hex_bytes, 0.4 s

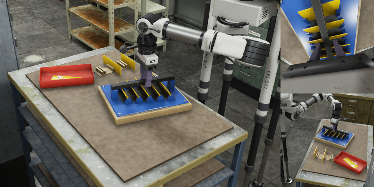R 33 649 1170, 0 100 0, -36 0 93, 40. Base. Camera 750, 1 52 86, 100 -2 0

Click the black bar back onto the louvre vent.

8058086D7800800800A1F800800800
